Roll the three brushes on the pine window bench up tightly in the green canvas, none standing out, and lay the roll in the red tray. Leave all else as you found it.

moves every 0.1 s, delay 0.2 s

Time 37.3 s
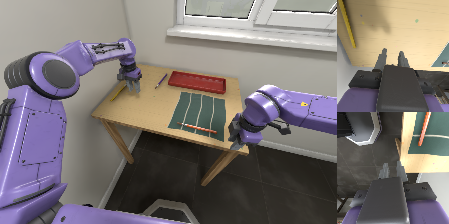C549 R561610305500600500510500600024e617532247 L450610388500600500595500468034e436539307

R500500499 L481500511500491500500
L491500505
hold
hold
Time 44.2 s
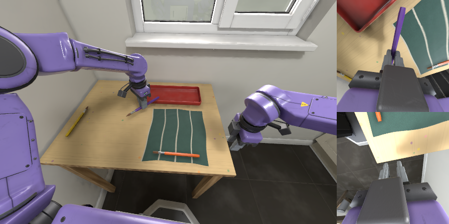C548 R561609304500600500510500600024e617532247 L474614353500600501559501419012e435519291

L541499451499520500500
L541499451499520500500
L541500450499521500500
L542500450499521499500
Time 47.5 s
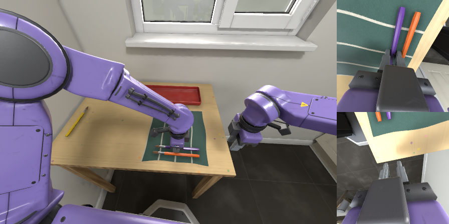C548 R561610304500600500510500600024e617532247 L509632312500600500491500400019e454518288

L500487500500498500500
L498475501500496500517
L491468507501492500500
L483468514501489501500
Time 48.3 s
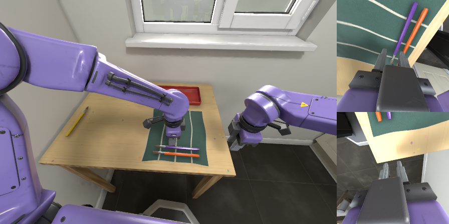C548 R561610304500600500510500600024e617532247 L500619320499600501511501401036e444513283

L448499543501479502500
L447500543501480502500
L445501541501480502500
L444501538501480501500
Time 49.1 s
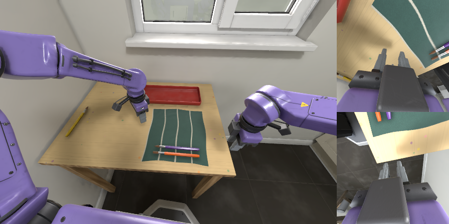C549 R561610304500600500510500600024e618532246 L462619347496600502558504418036e430516286

L434499516501480502500
L433499513501480502500
L433500510502479502500
L432500506502479502500
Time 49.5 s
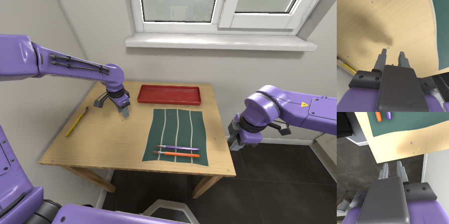C549 R561610304500600500510500600024e618532246 L439619353494600502576506435036e422517285

L432500501502480502500
L432499497501480501500e477504492
L432499494501480501500e477504491
L433500491501479502500e479504492
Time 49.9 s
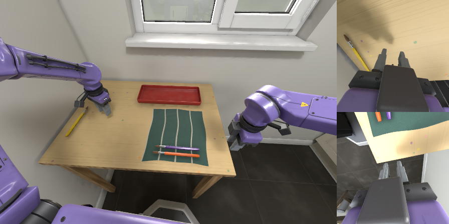C548 R561610304500600500510500600024e617532247 L412618354492600502591508459036e415518283

L438501491501479502500
L445503491501479502500
L456507493501484501500
L467511495501489501500
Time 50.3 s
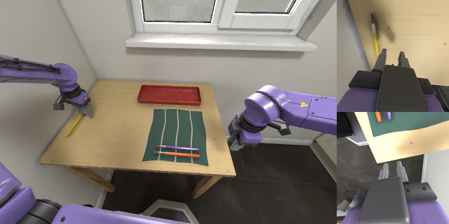C548 R561610304500600500510500600024e618532247 L390619351490600501598510484036e408520281

L481509497
L492505499500498501500
L498501500
hold
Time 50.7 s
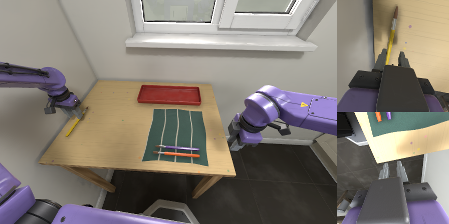C549 R561610304500600500510500600024e618532247 L384622350490599501599510491036e406522281

hold
L498507502500501502500
L496514504500502503500
L495518504500502503500
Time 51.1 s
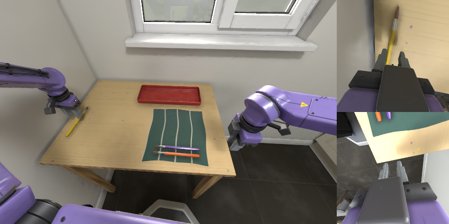C548 R561610304500600500510500600024e618532247 L383623350489599501599511491036e406522282

L496517503
L497516501
L498514500
L498511500
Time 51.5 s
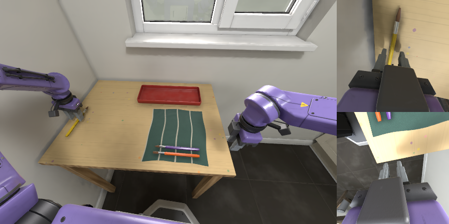C549 R561610304500600500510500600024e618532246 L382629351486599501598514489036e406525285

L499506501
hold
L500501500
hold
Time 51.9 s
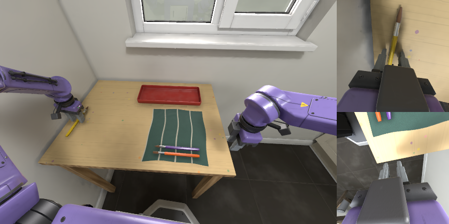C548 R561610304500600500510500600024e618532247 L381632352486599501598514489036e406526287

L500500499500500500464
hold
hold
hold
hold
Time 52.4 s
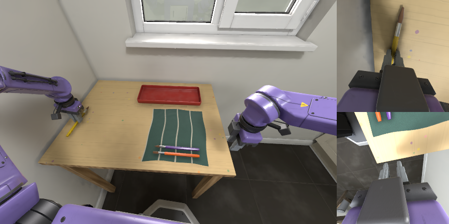C548 R561610304500600500510500600024e618532247 L381632351486599501598514489012e406526287

hold
L502489500500501500500
L505478500500503500500
L514468501499507500500
L524467502499511500500
L537475504499516499500
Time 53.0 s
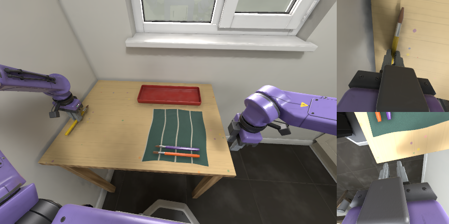C548 R561610304500600500510500600024e618532247 L384624352486599501598514484012e407523284

L548485506498519498500e509492495
L557493507498521498500e511495501
L563497508498521498500e514496505
L566499506498521499500e517496507
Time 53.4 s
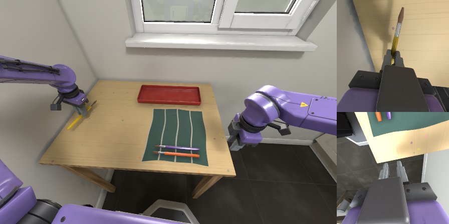C548 R561610304500600500510500600024e618532247 L399619353488599502593512465012e411519282

L568500503498520499500
L568500500499520498500
L568500496499520498500
L567500493498520498500
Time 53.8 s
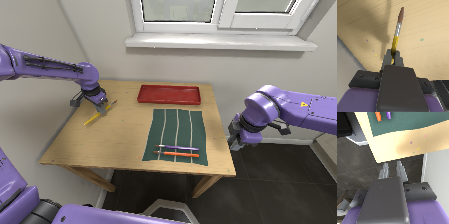C549 R561610304500600500510500600024e617532247 L425619355490599503579510440012e418518284

L567500489498520498500
L567500486498520498500
L566500484498520498500
L565500482498520498500e518499503
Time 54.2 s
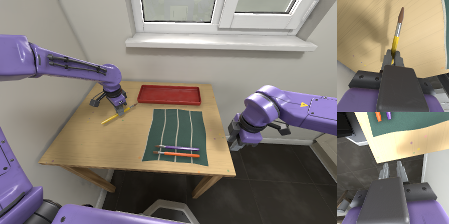C549 R561610304500600500510500600024e617532247 L446619351492600503564508424012e426516285

L564500479498520498500e517500503
L563500475499520498500
L561501471499520498500
L560501467498520498500
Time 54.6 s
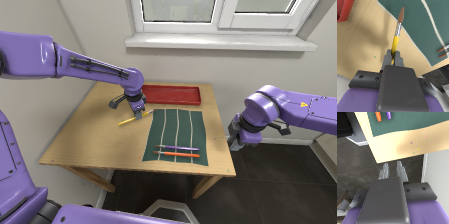C549 R561610304500600500510500600024e617532246 L469619344494600503544505410012e433515286

L558501465498520498500
L557501463498520498500
L555502463498520498500
L551503465498520498500
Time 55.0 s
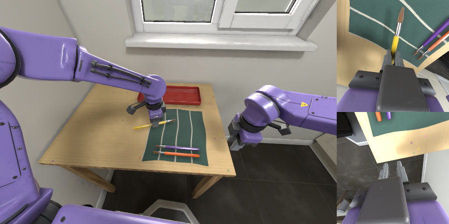C549 R561610304500600500510500600024e617532247 L490619332496600502520503402012e441515286

L545505470498520498500
L535511477498516498500
L524515485499512498500
L513513492
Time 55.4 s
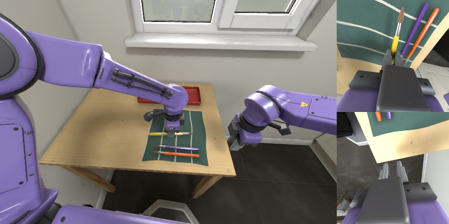C548 R561610304500600500510500600024e617532247 L506621321498600500497500400012e449516287

L505507496
hold
L499500500500500500500
hold
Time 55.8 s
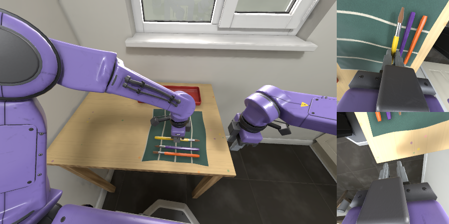C548 R561610304500600500510500600024e617532247 L509624319500600500491500400012e451517288

L500501501
L500507500
L500514500
L500518500
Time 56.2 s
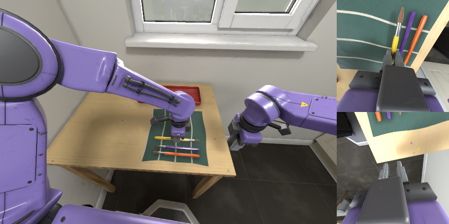C548 R561610304500600500510500600024e617532247 L509625319499600500491500400012e452518288

L500518500
L500512500
L500507500500500500510
L500503499500500500507
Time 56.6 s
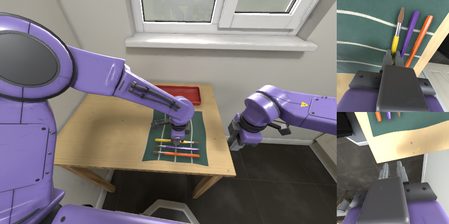C549 R561610304500600500510500600024e617532246 L509631319499600500491500400012e454520290

hold
hold
hold
hold
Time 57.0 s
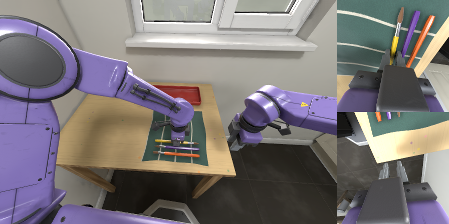C548 R561610304500600500510500600024e617532247 L509632319499600500491500400019e455520290

R491505495 L499487500e492496498
R482510491501500500500 L498475500500500500505e486491494
R471516486 L492464496e478484487
R465518483502499500500 L483464490501500500500e473481481
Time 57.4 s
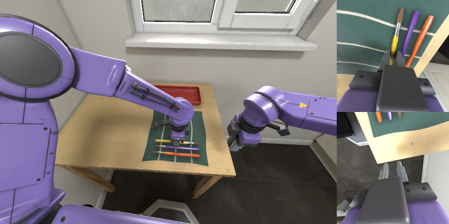C549 R557612303500600501510499600024e616532248 L509627319499600500491500400024e452519289

R462520481 L471476483e468481478
R463520480502499501500 L461490477501500500500
R467518483 L455501474501500500500
R474514487501500501500 L453505473
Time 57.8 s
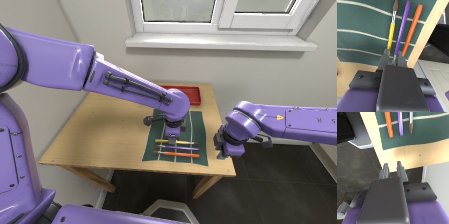C548 R546618297501600502509498600024e611529256 L501619314500600501491501400024e442512282

R484509492 L453506472501500500500
L454506473
L460506476e466497481
L468505480500500500500e467502488
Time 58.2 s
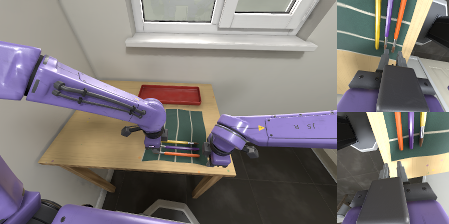C548 R539622294500600503509497600024e607529261 L482621303501600503491503400024e430508273

L480503488e477503495
L490502494e489502498
L497501499500500501500e498500500
L500500500
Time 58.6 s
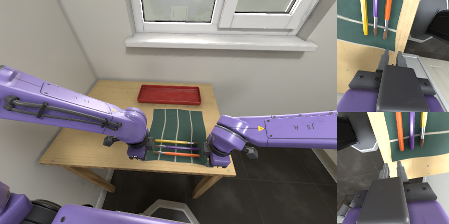C548 R539622294500600503509497600024e607529261 L476622299501600503491503400024e421509270

hold
R499501500 L499501500
R498508501 L497508500
R498516503 L496516500
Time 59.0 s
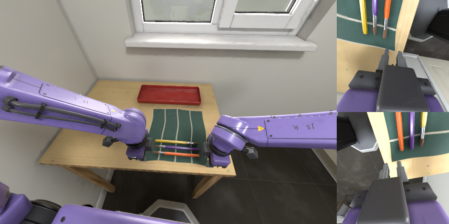C548 R539622294500600503509497600024e607529261 L475622299500600503491503400024e421509270

R498520503 L496520500
R498519503 L497520500
R499517501 L498518500
R499515500 L499515499
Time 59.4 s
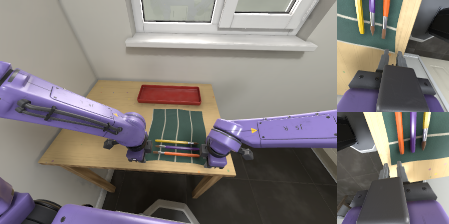C549 R538629294500600503509497600024e605530265 L474629299500600503491503400024e424509273

R500512499 L500512500
R500508500 L500508500
R500505500
R500502500
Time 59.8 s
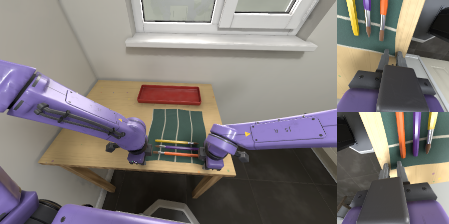C549 R538633294500600503509497600024e604532268 L474633299500600503491503400024e429510276

L500501500
R500502500500500500476 L500501500500500500476
hold
hold
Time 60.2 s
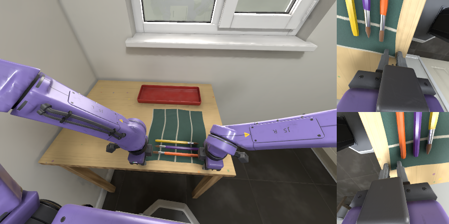C548 R538633295500600503509497600006e604532268 L474633299500600503491503400010e429510277

hold
hold
hold
R500498492493500500500 L499498492493500501500
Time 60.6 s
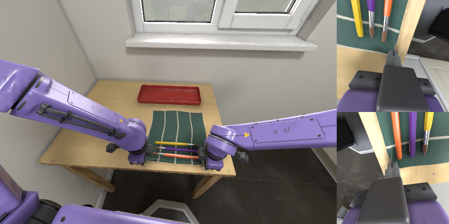C548 R538633295500600504509496600002e604532268 L474633300501600504491504400002e429510277

R499493485488500501500 L498493486487500501500
R499487488 L499487488488500501500
R499483499496500500500 L500484497494500500500
R501483514502500500500 L501483513502500500500
